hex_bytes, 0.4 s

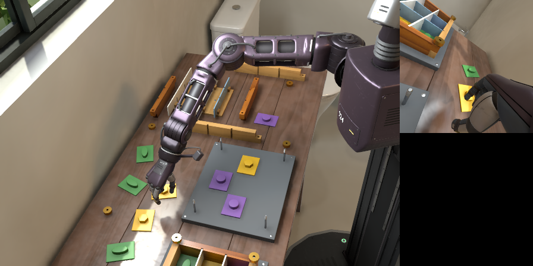R -172 1013 859, 1 100 -1, -66 0 -75, 25, tips 13 13 104, 12 66 105, 5 36 62, -9 33 55, -18 33 50. Base. Camera 1076, -5 67 74, 100 7 0

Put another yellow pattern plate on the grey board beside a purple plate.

72EB0A8CC7FC7F2BFEB16800800800800800800800800800800800800800800800800800800
